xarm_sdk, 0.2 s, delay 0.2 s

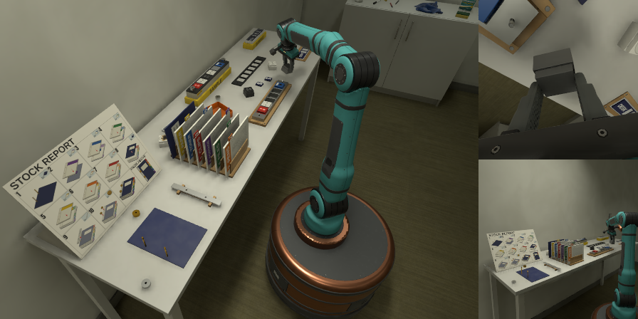R 403 -584 102, -7 -34 -94, 81 -57 14, 40. Camera 184 938 873, 22 -68 -70, -95 -31 1
arm.set_servo_cartesian([402.8, -583.6, 101.9, 171.4, 18.4, 52.3])
arm.set_gripper_position(307)

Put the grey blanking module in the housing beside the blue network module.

arm.set_servo_cartesian([418.1, -466.1, 109.9, 174.2, 21.8, 76.8])
arm.set_gripper_position(3)
